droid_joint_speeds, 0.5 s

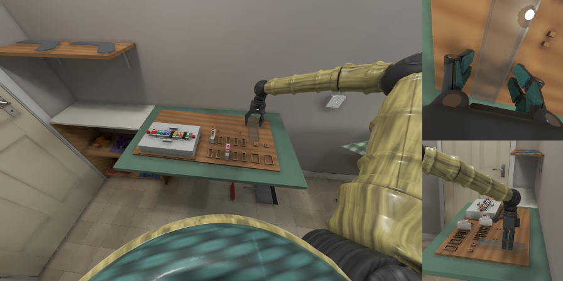R joints 121 51 38 92 -70 -64 -132, 783 -438 47, 0 0 -100, 34 94 0, 76. Torso joints 598. Base. Head -12 46. Camera 129 -18 628, 68 -14 -72, -21 -98 0

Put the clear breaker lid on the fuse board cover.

[-0.01, 0.00, 0.01, 0.00, -0.01, -0.01, 0.00, 0.68, -0.001, 0.000, 0.000, 0.000, 0.00, 0.00]
